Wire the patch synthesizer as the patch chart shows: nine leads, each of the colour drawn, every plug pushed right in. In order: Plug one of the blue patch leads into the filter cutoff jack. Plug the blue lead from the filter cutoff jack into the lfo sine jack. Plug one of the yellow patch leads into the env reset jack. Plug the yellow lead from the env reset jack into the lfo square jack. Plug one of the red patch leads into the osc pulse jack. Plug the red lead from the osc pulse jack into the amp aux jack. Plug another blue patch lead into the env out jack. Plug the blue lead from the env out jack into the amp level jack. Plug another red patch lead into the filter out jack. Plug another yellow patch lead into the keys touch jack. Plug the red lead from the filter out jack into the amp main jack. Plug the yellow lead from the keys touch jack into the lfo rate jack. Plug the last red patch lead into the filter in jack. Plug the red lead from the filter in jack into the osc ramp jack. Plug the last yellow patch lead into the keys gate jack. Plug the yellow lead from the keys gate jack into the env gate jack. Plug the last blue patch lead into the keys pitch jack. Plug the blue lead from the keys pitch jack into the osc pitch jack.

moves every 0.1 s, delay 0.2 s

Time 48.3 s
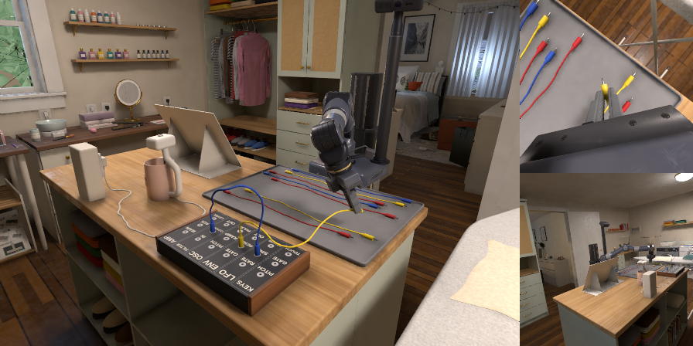C520 R567599449531595498524490403011e572537531

R468491475487490526500
R466493474486491526500
R466493473486491526500
R466494473486490526500
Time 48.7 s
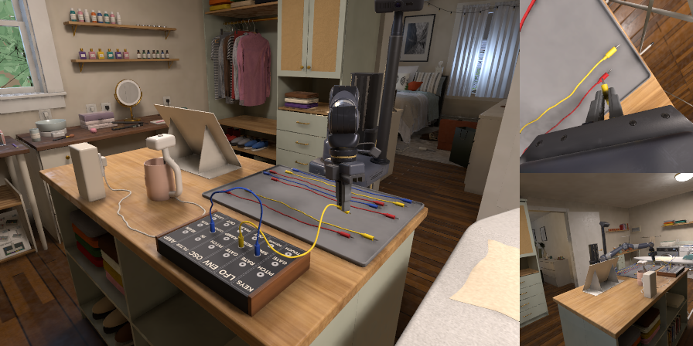C520 R553595438495598481543485411011e576533532

R465494473486490526500
R465494473486490526500
R462498474486491527500
R457503478486491526500
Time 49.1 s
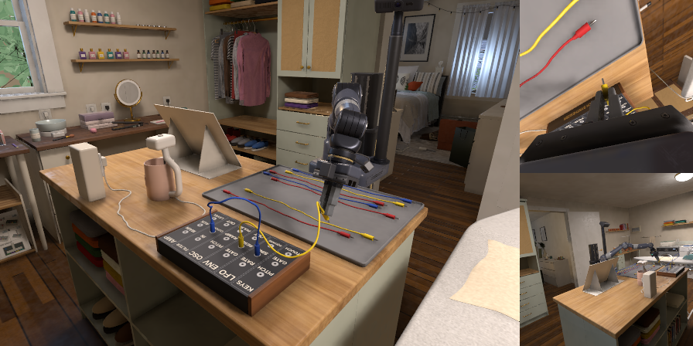C520 R539593426464584460562489422011e578532532

R454506482488491523500
R450507486491493516500
R453507489495496509500
R463506494497499504500
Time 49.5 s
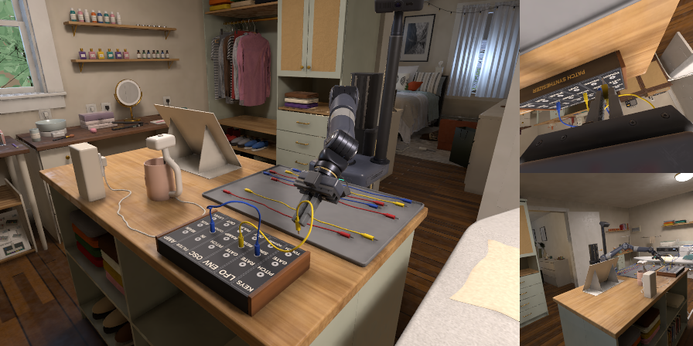C520 R520595417447562442573499432011e573537531

R476505497
R489502499
hold
hold
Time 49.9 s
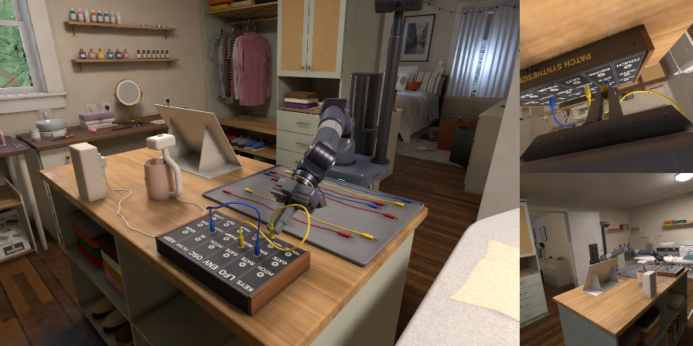C520 R509597415445559440574500433011e567546529

R500498502500500500500
hold
hold
hold
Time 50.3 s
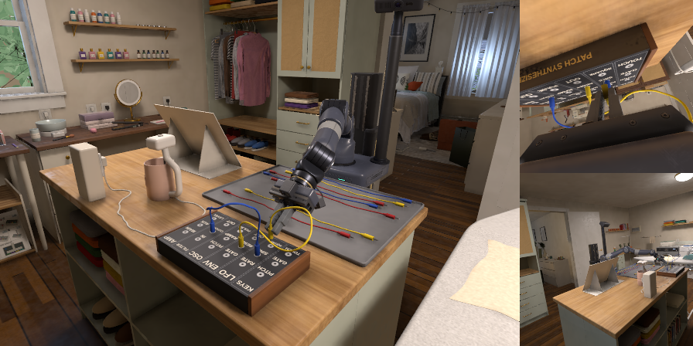C520 R509597415445559440574500433011e567546529

R500500501
R500501500499500500500
R501503500499500501500
R500504501499500501500
R500504502
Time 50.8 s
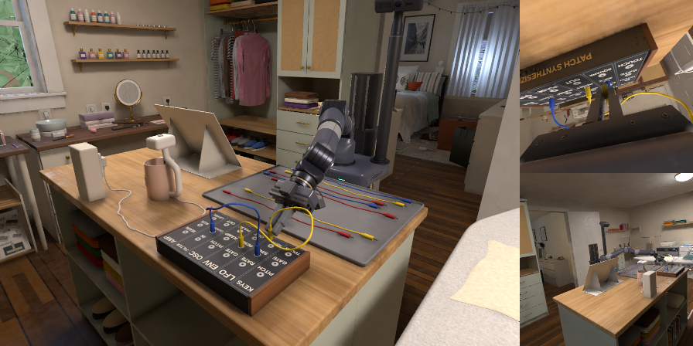C520 R509598414445558440574500432011e567546529

R500504502
R500504502
R500506502501500499500
R500507502
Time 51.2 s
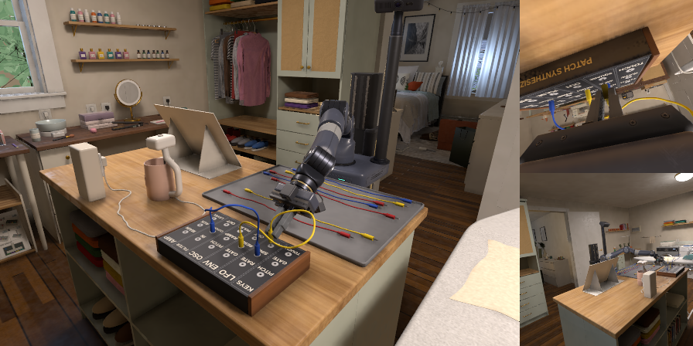C520 R509600414445557439574500433011e567547529

R500508503
R501508503
R501510503502500499500
R501512503
